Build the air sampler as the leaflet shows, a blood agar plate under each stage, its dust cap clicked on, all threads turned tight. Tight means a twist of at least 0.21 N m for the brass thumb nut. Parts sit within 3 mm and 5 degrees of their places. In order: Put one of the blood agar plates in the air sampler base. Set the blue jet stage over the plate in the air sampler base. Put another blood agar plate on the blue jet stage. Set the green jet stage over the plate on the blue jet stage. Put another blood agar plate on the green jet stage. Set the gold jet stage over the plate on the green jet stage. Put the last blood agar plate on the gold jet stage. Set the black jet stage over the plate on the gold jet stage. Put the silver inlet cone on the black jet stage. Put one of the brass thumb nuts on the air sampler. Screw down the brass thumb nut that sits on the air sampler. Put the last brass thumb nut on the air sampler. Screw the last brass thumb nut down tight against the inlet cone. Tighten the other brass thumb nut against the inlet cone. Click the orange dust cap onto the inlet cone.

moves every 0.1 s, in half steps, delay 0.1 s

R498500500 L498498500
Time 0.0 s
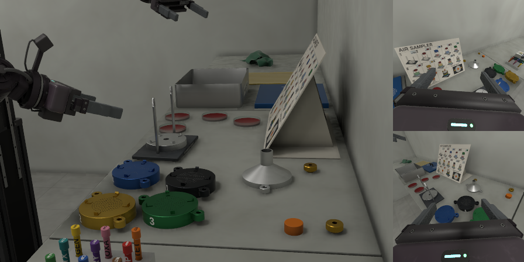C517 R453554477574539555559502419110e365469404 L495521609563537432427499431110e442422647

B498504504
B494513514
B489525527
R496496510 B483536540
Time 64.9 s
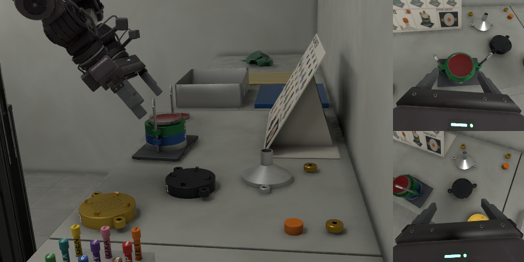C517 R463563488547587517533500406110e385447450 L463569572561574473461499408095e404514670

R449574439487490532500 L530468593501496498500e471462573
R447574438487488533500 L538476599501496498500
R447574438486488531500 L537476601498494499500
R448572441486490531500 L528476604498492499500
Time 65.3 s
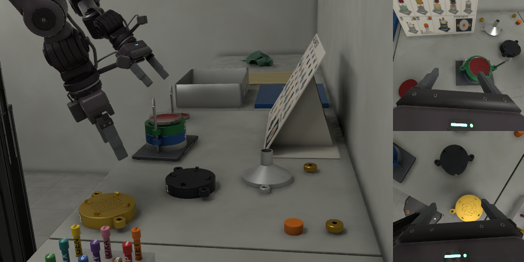C517 R452580474524597511541500409110e396451449 L471563593563574476464499407095e398505686

R450568441484490528500 L514476607499490497500
R457560451486492525500 L500476610499488497500
R465550463489494522500 L491476610499486497500
R477534476492496514500 L483476609501486496500
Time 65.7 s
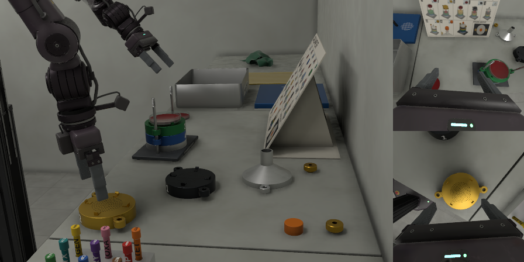C517 R443594463504600503547500412110e408457451 L472557616566573481473499404095e390489700

R486520486494496509500 L475478606501484496500
R493508495 L470478602499484497500
R496502499 L467478599499484497500
L468482586500486496500
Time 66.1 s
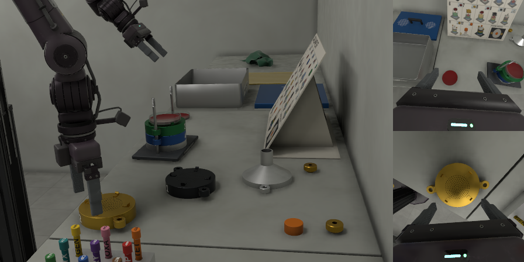C517 R441597461500600500549500413110e411459451 L466552639569572488484499401095e383469709

L471486568501488498500
L479490548501490498500
L488494530501494498500
L493498517
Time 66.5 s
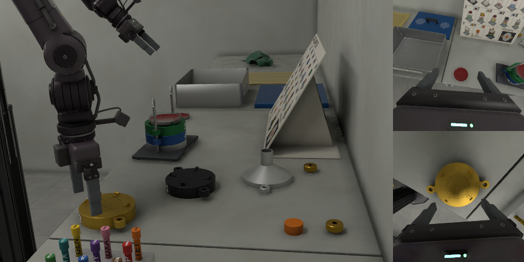C517 R441597461500600500549500413110e411459451 L462550650571571493491500400095e381458711

L496498505
hold
hold
R503510503 L497500501
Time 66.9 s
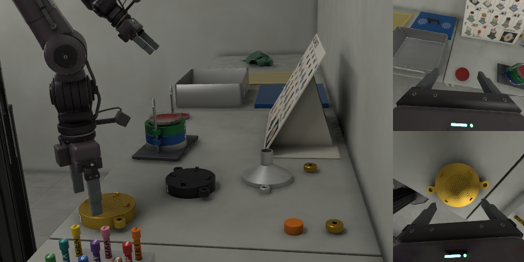C517 R441597461500600500549500413110e411459451 L462550650571571494491500400095e381457711

R509524506
R509536506
R509540506e525536514
R508530507
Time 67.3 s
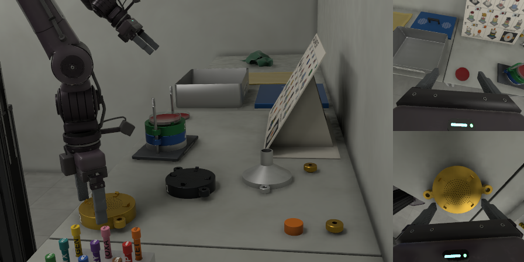C517 R444604462500600500549500413110e417464454 L462550650571571494491500400095e381457711

R506516507
R507504505
hold
hold
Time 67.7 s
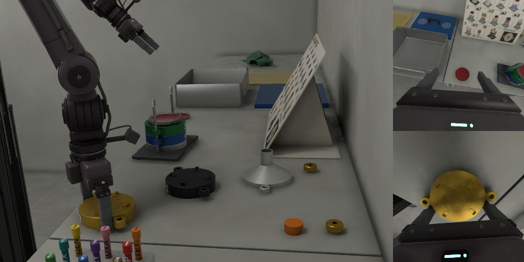C517 R445606463500600500548500413110e418467455 L462550650571571494491500400095e381457711

R497498501500500500485
hold
R500500500
hold
hold
R497498501
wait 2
R498484510
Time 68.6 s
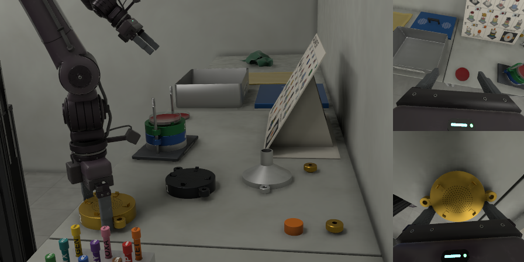C517 R445607463500600501548500413108e418467455 L462550650571571494491500400095e381457711

R500466522
R505442536498500499500
R508422550500502500500
R510414566500506500500
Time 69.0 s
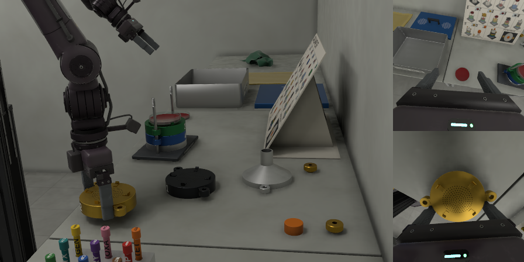C517 R446598468500600500548500412108e413460452 L462550650571571494491500400095e381457711

R509418575500510500500
R510426584500514500500
R512434589500518500500
R514444596500522500500
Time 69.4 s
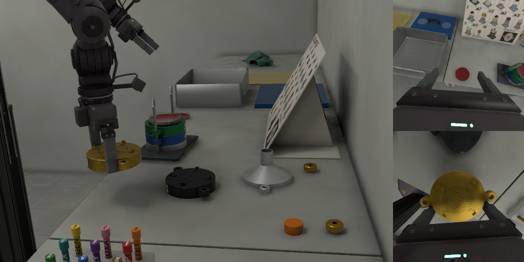C517 R448582483500600500542500409108e409457451 L462550650571571494491500400095e381457711

R514452600500524500500
R513458602500526500500
R513460602500528500500
R513460602500530500500e578520535
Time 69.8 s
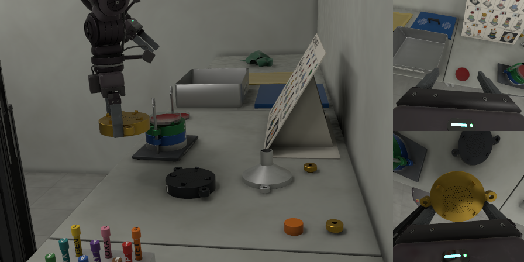C517 R452571507500600499522499403108e421461455 L462550650571571494491500400095e381457711

R514460605500530500500e586518543
R514460605500530500500e586522554
R513460604502530501500e583516561
R511462603502530501500e583512572
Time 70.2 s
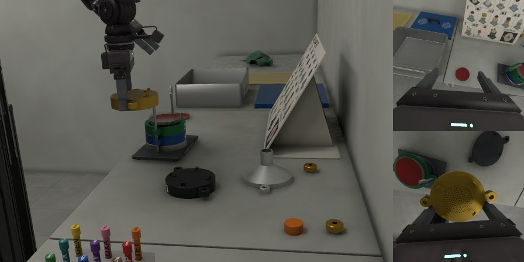C517 R455562530499600499500499400108e440465466 L462550651571571494491500400095e381457711

R513468604500528500500e589498585
R512482606500526500500e591480601
R513498602501524498500e580474607
R512516584501518498500e554496592
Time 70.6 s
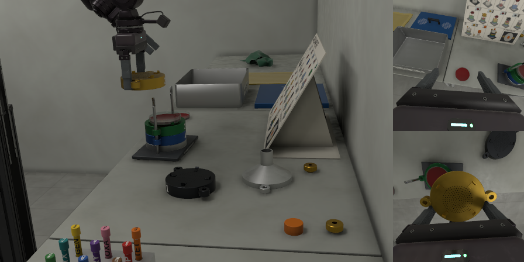C517 R458557553499600500480499402108e458462487 L462550651571571494491500400095e381457711

R507528563500510500500e531516568
R502528538500506500500e516518545
R500522517
R500510504
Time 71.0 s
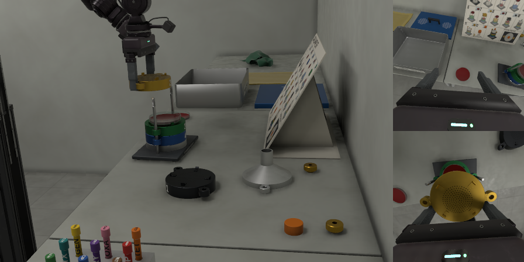C517 R460563565499600499472499404108e463465498 L462550651571571494491500400095e381457711

hold
R498498499
hold
hold
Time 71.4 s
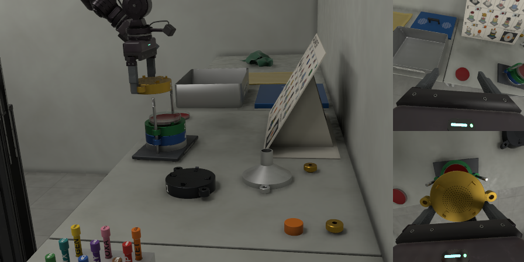C517 R460564566499600499472499404108e463466499 L462550651571571494491500400095e381457711

hold
hold
hold
R498498495
R498498493
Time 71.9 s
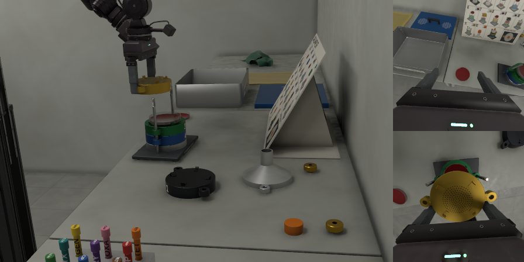C517 R460564566499600499472499404108e463466499 L462550651571571494491500400095e381457711

hold
hold
hold
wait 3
R510498496503500499500
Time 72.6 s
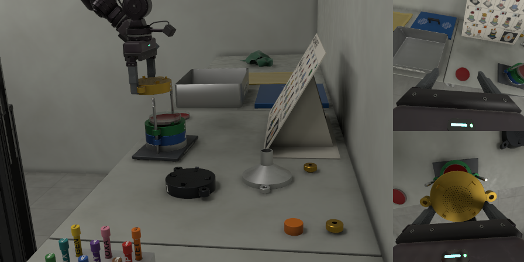C517 R461565565499600499472499404108e463466498 L462550651571571494491500400095e381457711

R524500492
R532500489
R532504491501502496500
R522510494
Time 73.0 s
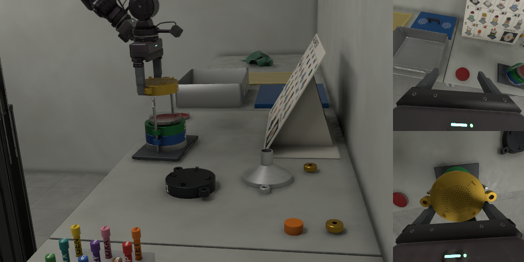C517 R467565564500600501472501404108e462465496 L462550651571571494491500400095e381457711

R506514496
R499514497
R496516499
R498522499
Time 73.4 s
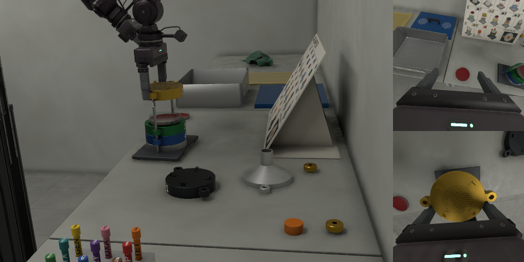C517 R468569564500600501472501404108e462467497 L462550651571571494491500400095e381457711

R499532497
R499544497
R499552497
R498546499
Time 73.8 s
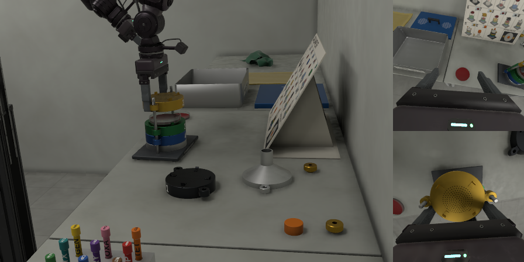C517 R468579563500600501472501404108e461472499 L462550651571571494491500400095e381457711

R498536499
R498524499
R496516499502500501510
R497508497
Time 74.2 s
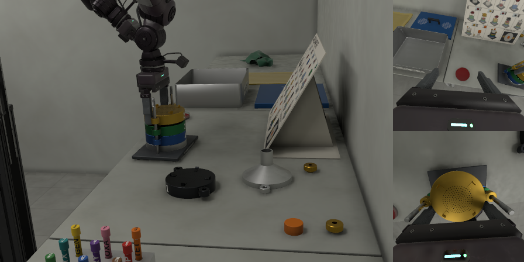C517 R468586564500600501472501404108e461476501 L462550651571571494491500400095e381457711

hold
hold
hold
hold
R487488501 L506502491500494500500
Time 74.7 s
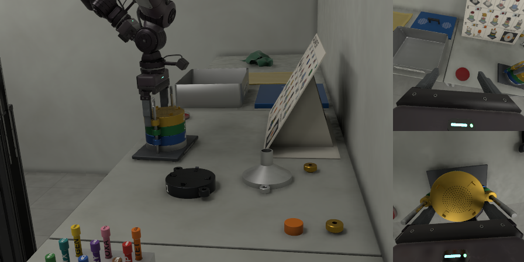C517 R468586564500600501472501404110e460476500 L462550651571571494491500400095e381457711

R472474506 L512510485500490500500
R458452507e506480496 L520534482500482500500
R454432501499498497500 L523562479501474503508
R475432471496492488500 L523580479501470503500
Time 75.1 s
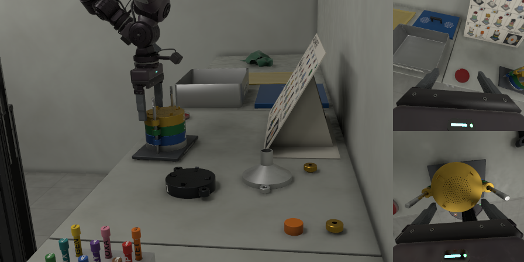C517 R462578565500600501472501404110e461472498 L466556648571571501502499400095e382474708

R502446434495486481500 L521588478499468502500
R515458413495482474500 L520592478499468504500
R520468407494480472500 L520592478500468504500
R523472410495478470500 L519590480501470503500
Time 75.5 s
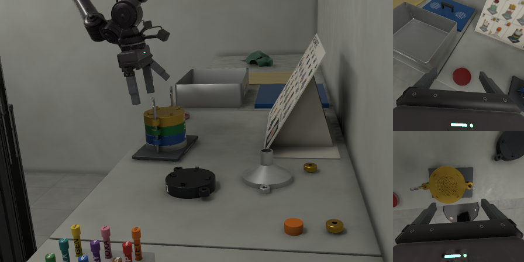C517 R462568554514599499481502402110e458465488 L470573645567573515522499403103e385494697

R522472416495478468500e436464412 L518584481499472502500
R519472419497480469500e414462408 L513570484499476502500
R518472423498480471500 L509554488499480502500
R516474427500482474500 L507536494500486500500
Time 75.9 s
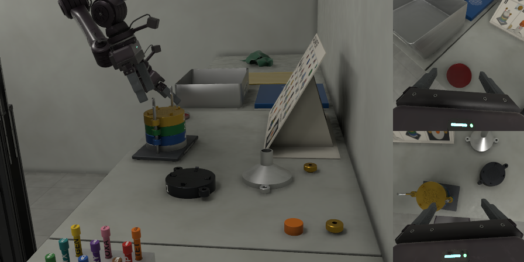C517 R467561533539592501499501400110e436456462 L475593640560574530544500410103e391512678

R516474433501482475500 L504522495500492500500
R517474436502482473500 L501514496500496500500
R519472430503480471500
R521470426503480471500e372484481 L499502504e503500499
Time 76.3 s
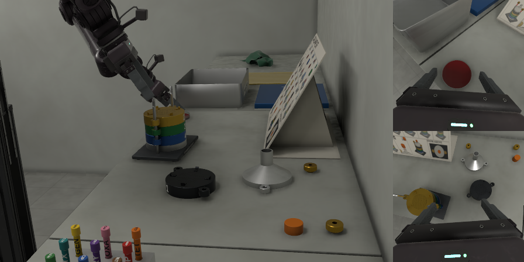C517 R471556517555583508512501401110e404454450 L476598639558574533549500413103e392514674

R518472434502482473500e415472492
R514476443503486477500e447470498 L499500502
R510482463502490484500e472480500 Le501498496
R503492482501494492500e490488503
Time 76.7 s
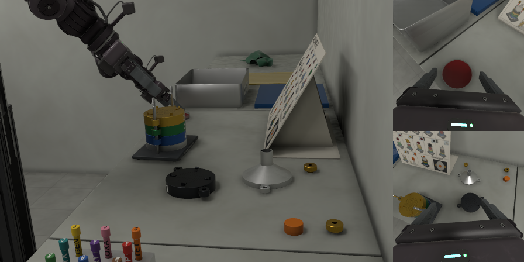C517 R475550504567572517524500403110e390448449 L476598639559574533549500413103e392514674

R500496494
hold
hold
hold
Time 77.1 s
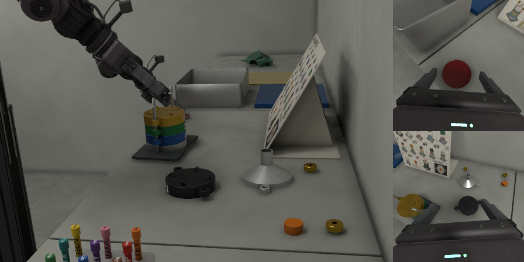C517 R475550502568571518526500403110e390448449 L476598639558574533549500413103e392514674

hold
hold
R498500506
R497500507
hold
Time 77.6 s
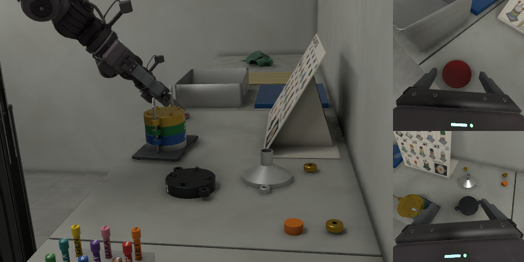C517 R475550503568571518526500403110e390448449 L476599639558574533549500413103e392514674

hold
hold
L502506505500498500500
L506514511
L510520513497500501500
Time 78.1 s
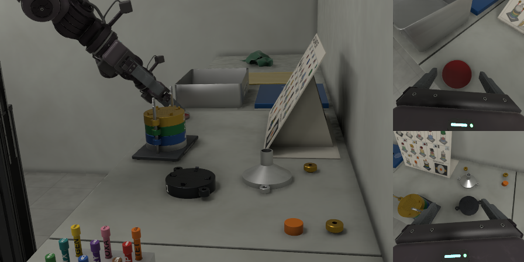C517 R475550503568571518526500403110e390448449 L477600640558574534550500413103e393514674

L509524510
L505520509
L502514505
hold
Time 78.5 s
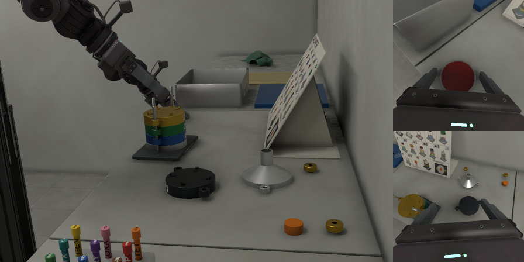C517 R475550503568571518526500403110e390448449 L479604642558575533550500413103e393515672

hold
hold
L497500501500500500497
L497500501500500500496
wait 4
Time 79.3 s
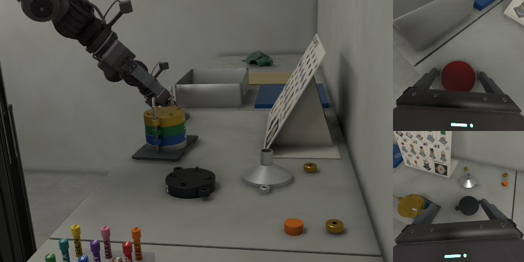C517 R475550503568571518526500403110e390448449 L479605642558575533550500413103e393515672

hold
hold
L499500502500500500497
hold
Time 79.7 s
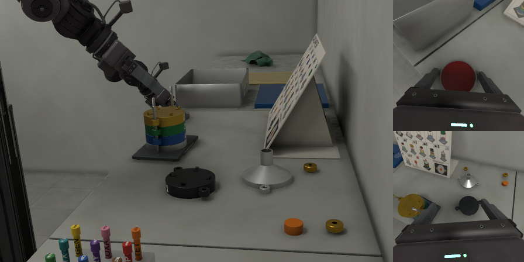C517 R475550503568571518526500403110e390448449 L479605642558575533550500413096e393515672

L499498502500500500497
hold
L497498501501500498497
L497500501
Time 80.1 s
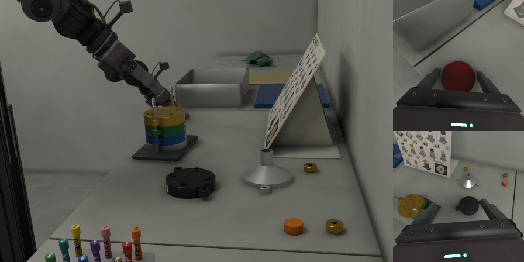C517 R475550503568571518526500403110e390448449 L479605642558574533550500413090e393515672

L497500501500500500497
hold
L499500502498500499497
hold
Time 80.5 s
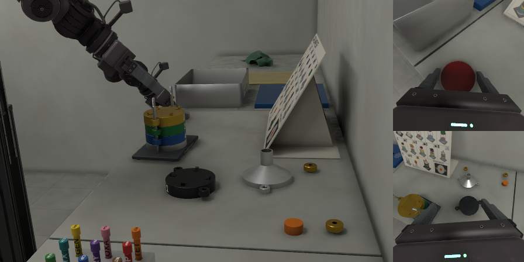C517 R475550503568571518526500403110e390448449 L479605642558574533550500413088e393515672

L497500501500500500500
L497500501500500500496
L497500501500500500508
hold
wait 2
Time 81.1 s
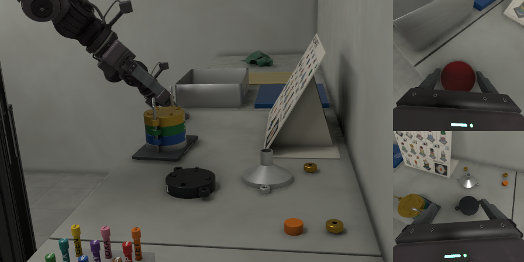C517 R475550503568571518526500403110e390448449 L479605642558574533550500413087e393515672

hold
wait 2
L496486490500502500500
L492472477500508500500
L485456455500516500500
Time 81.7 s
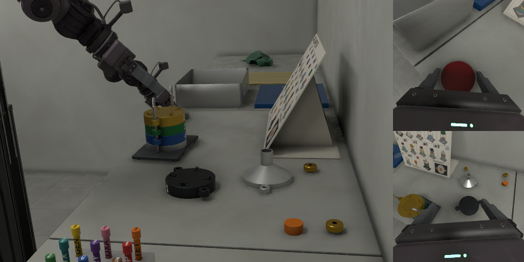C517 R475550503568571518526500403110e390448449 L478603640558575532548500412088e393515673

L480444436498524499500
L473438421500530500500
L470440413500532500500
L468444408500532500500
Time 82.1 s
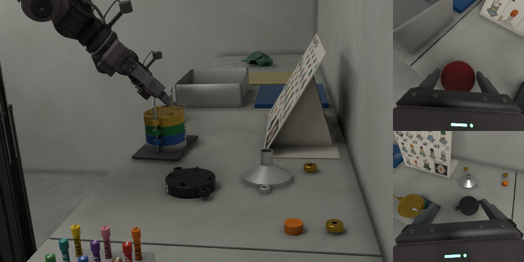C517 R475550503568571518526500403110e390448449 L474591625563575520531500405088e394512677

L470446408501534498500
L468446408501536498500e512506492
L469446406500534500500
L468450401498534499500
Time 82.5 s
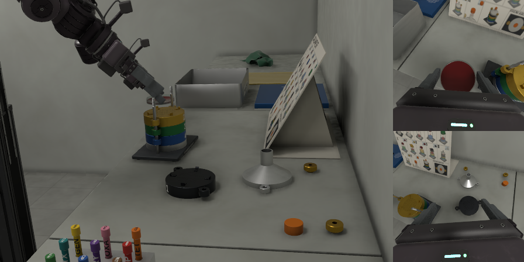C517 R475550503568571518526500403110e390448449 L467579604567575504505500400088e398513675

L471454400498536499500
L474464397500536500500
L480472399500534500500
L482480409500530500500
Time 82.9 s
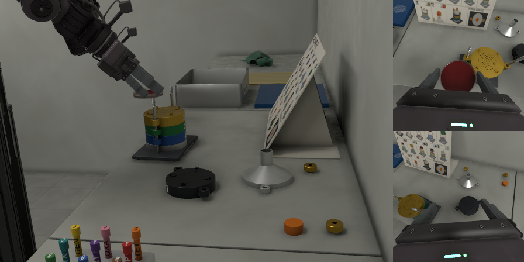C517 R475550503568571518526500403110e390448449 L461570582565574486479500402088e403515668

L486488426500526500500e520506476
L492494450498518499500e521500485
L495496470498510499500e516498491
L496498488e509498495
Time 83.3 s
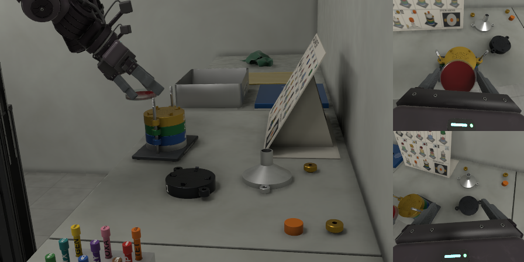C517 R475550503568571518526500403110e390448449 L460568567562574475463500407088e407516664

L497498497500502500500e503500499
L497498501
hold
hold
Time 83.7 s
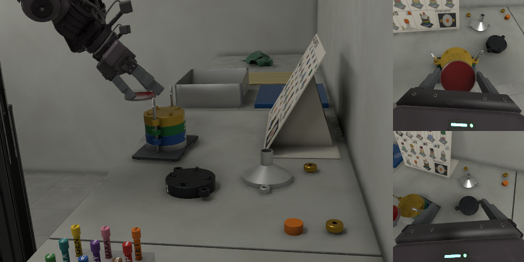C517 R475550503568571518526500403110e390448449 L459568566562574474461500408088e407516664

hold
hold
hold
hold
L499498504
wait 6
L510502497
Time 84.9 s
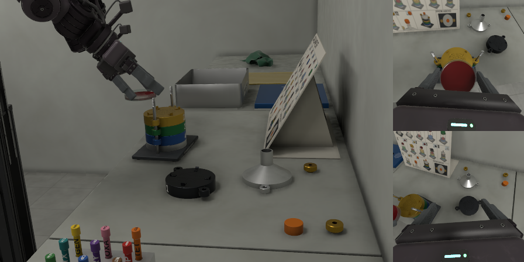C517 R475550503568571518526500403110e390448449 L459568566562574474461500408088e407516664

L524506492
L541512488499500502500
L553514485
L552518484
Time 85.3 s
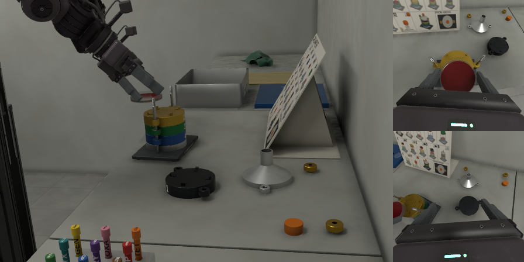C517 R475550503568571518526500403110e390448449 L467570564561575475462500408088e407517661

L542520486
L524522494
L508520501
L499516502
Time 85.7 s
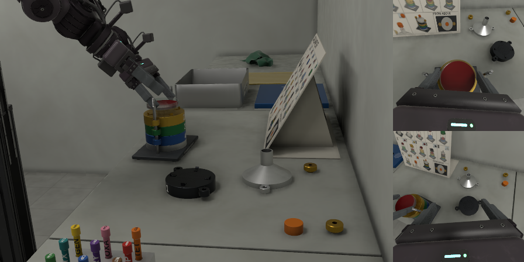C517 R475550503568571518526500403110e390448449 L475575561561575474461500408088e408518657

L497512501500500500510
L497506501500500500507
hold
L499500502
